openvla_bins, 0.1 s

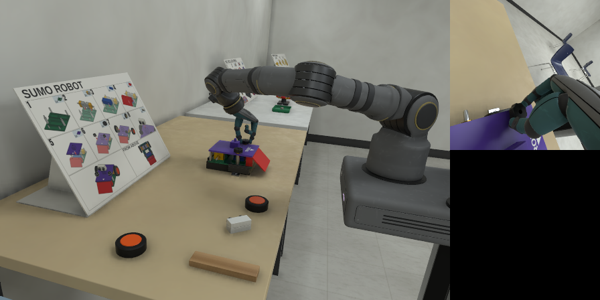R 66 -31 1045, -5 95 32, 94 -6 35, 11, tips 14 23 104, 12 55 106, 6 38 53. Base. Camera 378, 5 -95 -32

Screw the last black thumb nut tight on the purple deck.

128 125 128 130 94 117 0 127 122 129 127 134 129 128 128 128 128 128 128
